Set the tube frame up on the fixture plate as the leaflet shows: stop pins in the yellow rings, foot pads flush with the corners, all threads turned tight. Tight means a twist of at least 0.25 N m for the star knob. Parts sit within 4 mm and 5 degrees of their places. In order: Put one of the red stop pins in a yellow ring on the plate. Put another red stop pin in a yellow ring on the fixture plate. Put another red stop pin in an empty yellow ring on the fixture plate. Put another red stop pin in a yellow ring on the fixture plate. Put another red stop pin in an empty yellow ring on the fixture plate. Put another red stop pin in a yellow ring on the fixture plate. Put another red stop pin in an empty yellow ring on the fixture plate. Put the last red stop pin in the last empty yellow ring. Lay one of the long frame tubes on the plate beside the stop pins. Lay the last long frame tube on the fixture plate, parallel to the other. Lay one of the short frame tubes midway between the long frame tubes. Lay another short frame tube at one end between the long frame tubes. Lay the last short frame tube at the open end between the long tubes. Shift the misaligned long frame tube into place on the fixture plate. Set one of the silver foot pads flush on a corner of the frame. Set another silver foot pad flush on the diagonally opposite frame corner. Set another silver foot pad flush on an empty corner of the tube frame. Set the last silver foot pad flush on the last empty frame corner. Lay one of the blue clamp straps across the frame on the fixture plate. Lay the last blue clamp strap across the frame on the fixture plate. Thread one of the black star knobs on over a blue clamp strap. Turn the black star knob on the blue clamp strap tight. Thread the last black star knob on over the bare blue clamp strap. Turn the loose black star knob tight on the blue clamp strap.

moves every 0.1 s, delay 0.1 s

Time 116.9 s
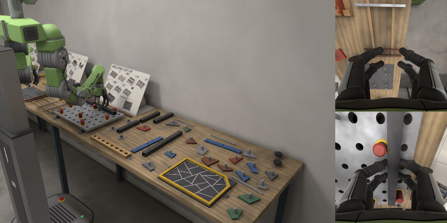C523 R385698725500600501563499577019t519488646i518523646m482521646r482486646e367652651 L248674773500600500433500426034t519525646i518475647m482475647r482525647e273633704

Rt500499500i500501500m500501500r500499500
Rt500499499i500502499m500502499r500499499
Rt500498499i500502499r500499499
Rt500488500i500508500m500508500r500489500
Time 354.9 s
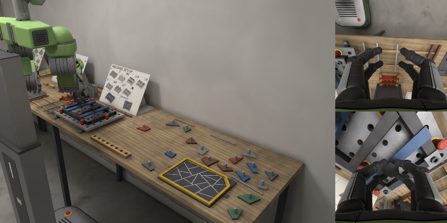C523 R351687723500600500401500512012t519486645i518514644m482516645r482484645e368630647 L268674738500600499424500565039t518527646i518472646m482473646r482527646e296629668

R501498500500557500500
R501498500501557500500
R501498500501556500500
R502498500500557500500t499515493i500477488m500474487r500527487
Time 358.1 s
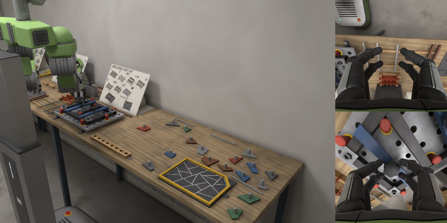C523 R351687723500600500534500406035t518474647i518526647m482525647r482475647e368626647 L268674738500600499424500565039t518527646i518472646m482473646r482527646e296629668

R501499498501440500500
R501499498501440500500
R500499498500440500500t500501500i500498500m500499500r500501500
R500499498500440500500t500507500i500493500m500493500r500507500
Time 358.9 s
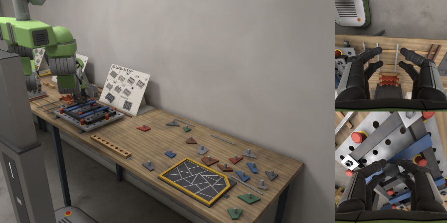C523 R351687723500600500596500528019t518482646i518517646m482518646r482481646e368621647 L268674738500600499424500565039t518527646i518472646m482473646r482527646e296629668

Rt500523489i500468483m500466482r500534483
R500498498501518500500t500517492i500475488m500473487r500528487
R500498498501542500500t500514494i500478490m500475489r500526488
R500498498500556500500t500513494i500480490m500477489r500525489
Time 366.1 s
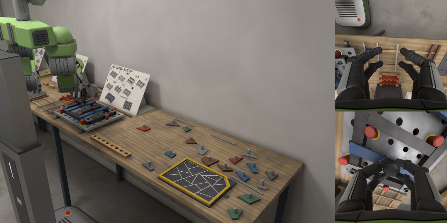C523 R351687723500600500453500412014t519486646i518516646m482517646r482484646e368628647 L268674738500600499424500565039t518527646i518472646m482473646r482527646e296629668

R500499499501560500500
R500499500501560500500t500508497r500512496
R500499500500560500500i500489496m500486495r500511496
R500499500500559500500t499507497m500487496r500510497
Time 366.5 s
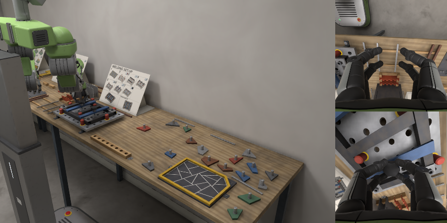C523 R351687723500600500402500480014t519486646i518516646m482517646r482483646e368630647 L268674737500600500424500565039t518527646i518472646m482473646r482527646e296629668

R500499500500560500500i500490497m500488496
R501499500500560500500r500509497
R501499500501559500500
R501499500501560500500t499506498i500492497m500490497
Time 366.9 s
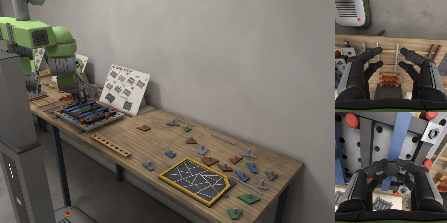C523 R351687723500600500423500564014t519485646i518515646m482517646r482483647e367631647 L268674738500600499424500565039t518527646i518472646m482473646r482527646e296629668

R501499500500560500500t500503499i500496499m500495499r500504499
R501499500500560500500t500500499i500501500m500501500r500501500
R501499499501559500500t500499500m500501500r500499500
R501499499501558500500t500499500i500502500m500502500r500499500
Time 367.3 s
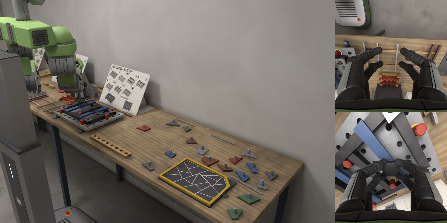C523 R351687723500600500500500600018t519482647i518516646m482518647r482482647e367632648 L268674738500600499424500565039t518527646i518472646m482473646r482527646e296629668

R501500499500543501500t500499500i500503500m500502500r500498500
R501499499500519500500t500498499i500505500m500504500r500496500
Rt499493499i500510500m500507500r500491500
Rt499493499r500491499
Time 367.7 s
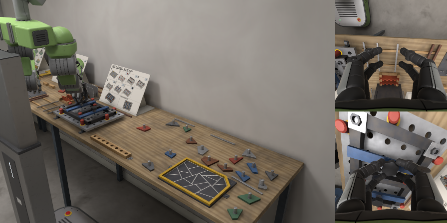C523 R351687723500600500538500593027t519478647i518521646m482522647r482478647e368632648 L268674738500600499424500565039t518527646i518472646m482473646r482527646e296629668

Ri500505501r500495500
Rt500499500i500501500r500500499
R500499497500485500500r500502500
R500499498500464500500
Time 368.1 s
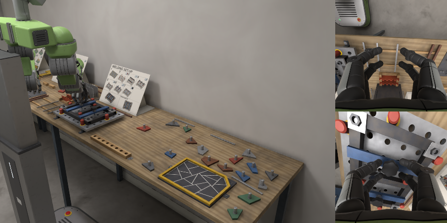C523 R351687723500600500530500595036t518474646i518526647m482526647r482474646e367632648 L268674738500600499424500565039t518527646i518472646m482473646r482527646e296629668

R500499498500452500500
R500499499500449500500
R500500498500449500500
R500499498500448500500
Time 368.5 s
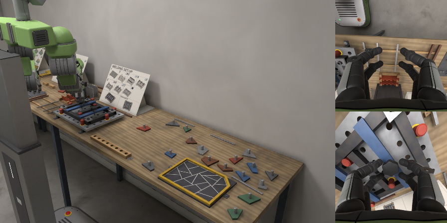C523 R351687723500600500458500591036t518474646i518526646m482526647r482474646e367631648 L268674738500600499424500565039t518527646i518472646m482473646r482527646e296629668

R500499498500448500500
R500498498500449500500i500499500m500498500r500501500
R501499498500449500500t500506500i500494500m500493500r500506500
R500499498500449500500t500511500i500488500m500487500r500512500
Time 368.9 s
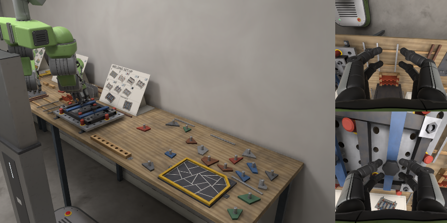C523 R351687723500600500407500536033t518475646i518524646m482524647r482476646e368631647 L268674738500600499424500565039t518527646i518472646m482473646r482527646e296629668

R500499498500464500500t500511500i500489500m500489500
R500499499500484500500t500504500i500495500m500494499r500505500
Rt500502499i500496498m500496498r500503499
Rt500512495i500481492m500482492r500518493
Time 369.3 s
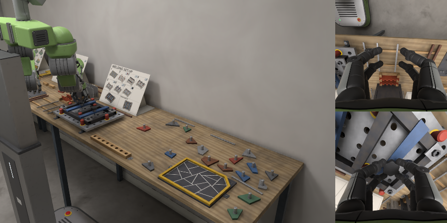C523 R351687723500600500400500504021t519482647i518519647m482516647r482483647e368630648 L268674738500600499424500565039t518527646i518472646m482473646r482527646e296629668

Rt500521490i500469484m500470484r500530484
Rt499526487i500463479m500464479r500536479
Rt499521490i500468483m500470484r500529484
R501498498501501500500t499516492i500473487m500476488r500524488
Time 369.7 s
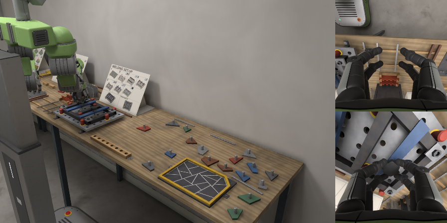C523 R351687723500600500400500504016t519485646i518517646m482513646r482486646e368630648 L268674738500600499424500565039t518527646i518472646m482473646r482527646e296629668

R501498498501517500500t499516493
R501498498500540500500m500475488
R501498498500553500500t499519491i500470485m500473486r500527486
R500499498500556500500
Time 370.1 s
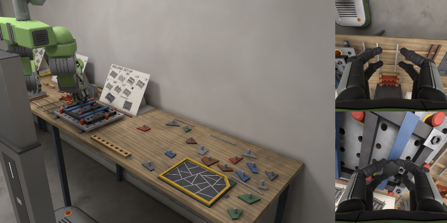C523 R351687723500600500414500550016t519484646i518517646m482514646r482486646e368631647 L268674738500600499424500565039t518527646i518472646m482473646r482527646e296629668

R500499499501557500500t499521489i500467482m500469483r500530483
R500499499501557500500t499524488i500465480m500466481r500533481
R500499499500541500500t499525487m500466480
R500499499500519500500
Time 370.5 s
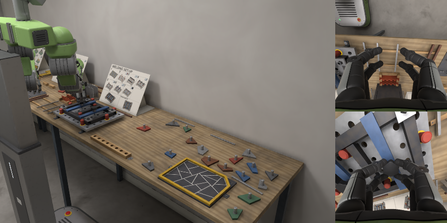C523 R351687723500600500469500595015t519484646i518515646m482514646r482486646e367631648 L268674738500600500424500565039t518527646i518472646m482473646r482527646e296629668

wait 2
R500498499t499517493i500477489m500477489r500523489
Rt500504499i500494498m500494498r500506498
Rt500499500i500501500m500501500r500499500
Rt500499500m500501500r500499500
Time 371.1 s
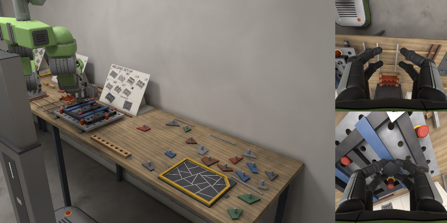C523 R351687723500600500472500596017t519482646i518515646m482514646r482485646e367631648 L268674738500600499424500565039t518527646i518472646m482473646r482527646e296629668

R500498498t500499500i500502500m500501500r500498500
Rt500499500i500502500m500502500r500498500
Rt500494500i500507500m500509500r500493500
R500499498500501500500t499491500i500511500m500512500r500489500
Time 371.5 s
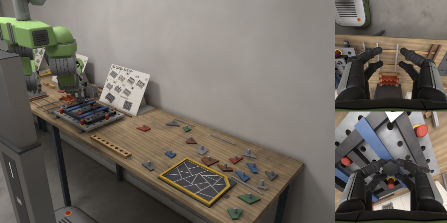C523 R351687723500600500474500597023t519480647i518518646m482517647r482482646e367632647 L268674738500600499424500565039t518527646i518472646m482473646r482527646e296629668

Rm500509500r500489500
Rt500498500i500505500r500495500
R501498498i500501500m500501500
R501492498t500501500r500501500
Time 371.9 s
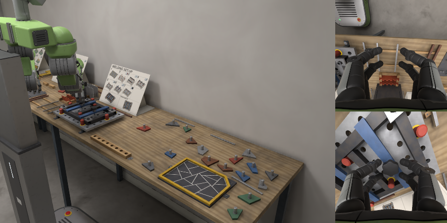C523 R351687723500600500475500597040t519472647i518528646m482527647r482472647e367631647 L268674738500600499424500565039t518527646i518472646m482473646r482527646e296629668

R500484498t500497500i500503500m500503500r500498500
R501472494t500491500i500508500m500509500r500492500
R503464487t500490500i500510500m500511500r500490500
R505468473
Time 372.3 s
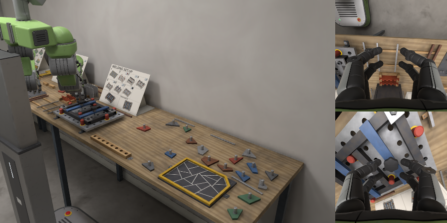C523 R351678722500600501474499597049t519467647i518532646m482532647r482468647e368631647 L268674738500600499424500565039t518527646i518472646m482473646r482527646e296629668

R508477462
R508487463
R506494471
R503498484499500500500
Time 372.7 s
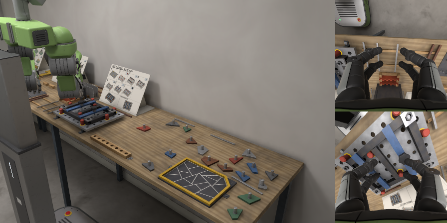C523 R354670708500600501475499597059t519462647i518538646m482538647r482462646e370635636 L268674737500600499424500565039t518527646i518472646m482473646r482527646e296629668

R501500494
R500500499
hold
hold
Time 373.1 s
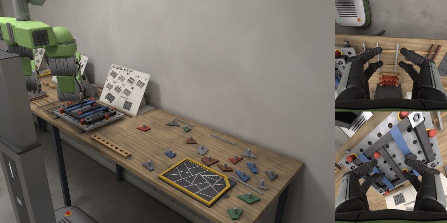C523 R355670706500600501475499597059t519462647i518538646m482538647r482462646e370635635 L268674738500600499424500565039t518527646i518472646m482473646r482527646e296629668

hold
hold
hold
hold
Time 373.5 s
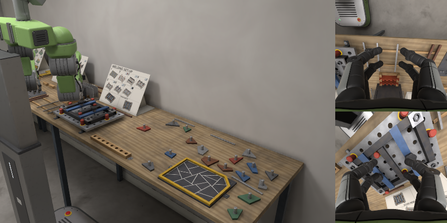C523 R355670706500600500475500597059t519462647i518538646m482538647r482462646e370635635 L268674738500600500424500565039t518527646i518472646m482473646r482527646e296629668

hold
hold
hold
hold
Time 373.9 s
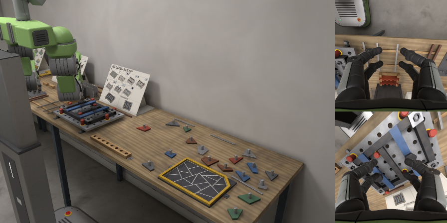C523 R355670706500600500475500597059t519462647i518538646m482538647r482462646e370635635 L268674738500600499424500565039t518527646i518472646m482473646r482527646e296629668

hold
hold
hold
hold
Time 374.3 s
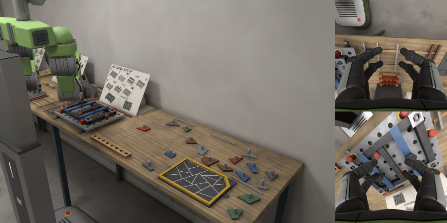C523 R355670706500600500475500597059t519462647i518538646m482538647r482462646e370635635 L268674738500600499424500565039t518527646i518472646m482473646r482527646e296629668

hold
hold
hold
hold
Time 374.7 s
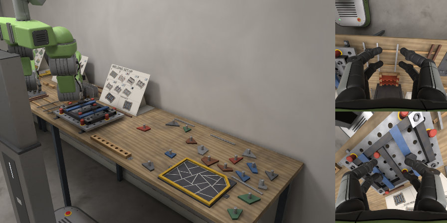C523 R355670706500600500475500597059t519462647i518538646m482538647r482462646e370635635 L268674738500600499424500565039t518527646i518472646m482473646r482527646e296629668

done
